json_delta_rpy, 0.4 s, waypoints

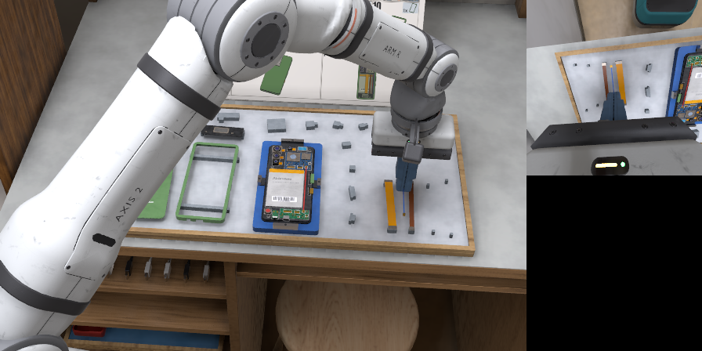R 541 -389 65, 0 0 -100, -10 100 0, 0. Base. Camera -281 -346 912, 68 14 -72, 19 -98 -1

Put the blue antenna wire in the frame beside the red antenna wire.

{"arm": {"position": {"x": -5.7, "y": 97.2, "z": -0.2}, "rotation": {"roll": 0.1, "pitch": 0.0, "yaw": 0.5}}}
